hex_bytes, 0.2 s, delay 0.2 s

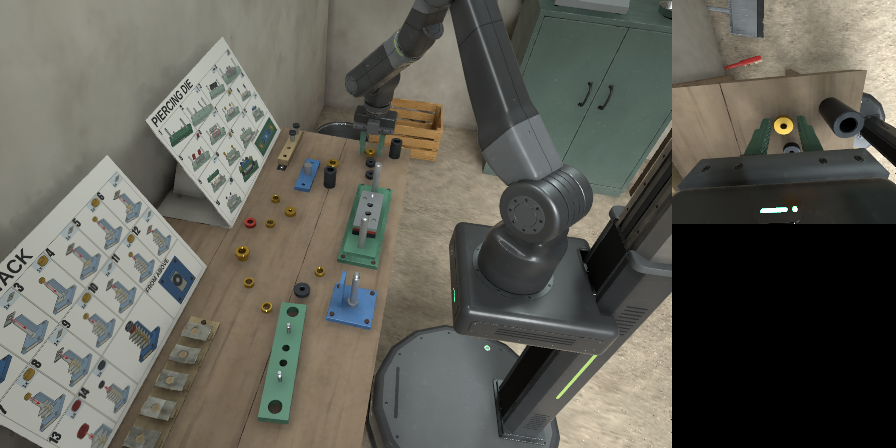R 145 756 1074, 0 100 0, 98 0 -21, 38. Base. Camera 775, 4 70 71, 100 -6 0

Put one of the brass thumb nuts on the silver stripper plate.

8007FB7FD7FB7FA801D64800800800
